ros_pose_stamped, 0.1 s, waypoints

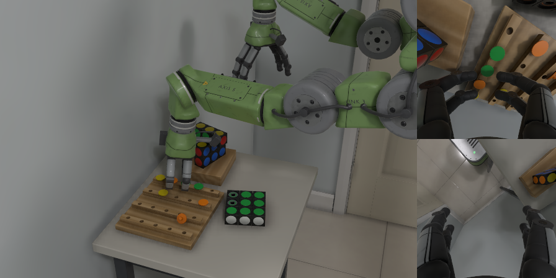R 460 -260 967, 0 0 -100, 65 76 0, 126, tips 18 -74 147, 18 74 147, -18 74 147, -18 -74 147. L 575 74 815, 12 6 -99, -38 92 0, 30, tips 18 23 131, 18 -23 131, -18 -22 131, -18 23 130. Base. Camera 156 949 1518, 31 -80 -52, -94 -35 -2
right_pose: {position: {x: 0.4601, y: -0.2602, z: 0.9666}, orientation: {x: 0.349, y: 0.937, z: 0.001, w: 0.001}}
right_gripper: {position: 0.1261}
right_thumb: {thumb_x: 0.0184, thumb_y: -0.0738, thumb_z: 0.1467}
right_index: {index_x: 0.0184, index_y: 0.0737, index_z: 0.1467}
right_middle: {middle_x: -0.0184, middle_y: 0.0737, middle_z: 0.1467}
right_ring: {ring_x: -0.0184, ring_y: -0.0737, ring_z: 0.1467}
left_pose: {position: {x: 0.5747, y: 0.0737, z: 0.8148}, orientation: {x: -0.195, y: 0.979, z: 0.015, w: 0.066}}
left_gripper: {position: 0.0299}
left_thumb: {thumb_x: 0.0180, thumb_y: 0.0228, thumb_z: 0.1307}
left_index: {index_x: 0.0184, index_y: -0.0231, index_z: 0.1310}
left_middle: {middle_x: -0.0184, middle_y: -0.0225, middle_z: 0.1305}
left_ring: {ring_x: -0.0184, ring_y: 0.0225, ring_z: 0.1304}
base: {forward: 0.0000, left: 0.0000, turn_left: 0.000}

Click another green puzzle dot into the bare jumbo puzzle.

right_pose: {position: {x: 0.4602, y: -0.2597, z: 0.9665}, orientation: {x: 0.349, y: 0.937, z: 0.000, w: 0.001}}
right_middle: {middle_x: -0.0184, middle_y: 0.0736, middle_z: 0.1467}
left_pose: {position: {x: 0.5743, y: 0.0740, z: 0.8131}, orientation: {x: -0.192, y: 0.979, z: 0.016, w: 0.069}}
left_gripper: {position: 0.0311}
left_thumb: {thumb_x: 0.0180, thumb_y: 0.0226, thumb_z: 0.1307}
left_index: {index_x: 0.0184, index_y: -0.0238, index_z: 0.1311}
left_middle: {middle_x: -0.0184, middle_y: -0.0227, middle_z: 0.1306}
left_ring: {ring_x: -0.0184, ring_y: 0.0226, ring_z: 0.1298}
base: {forward: -0.0001, left: -0.0002, turn_left: 0.000}
